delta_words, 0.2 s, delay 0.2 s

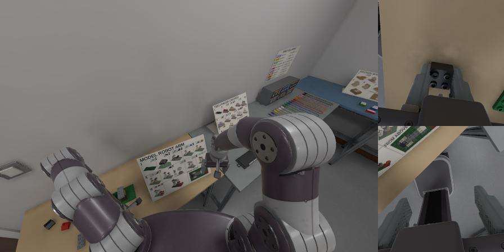R 124 601 303, 0 100 0, 100 0 1, 94. L -317 848 135, 0 100 0, -55 0 83, 31. Base. Camera 868, 0 69 72, 100 0 0

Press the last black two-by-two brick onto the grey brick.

R right 0 L left 1 up 11 away 1 close 8 B500500500
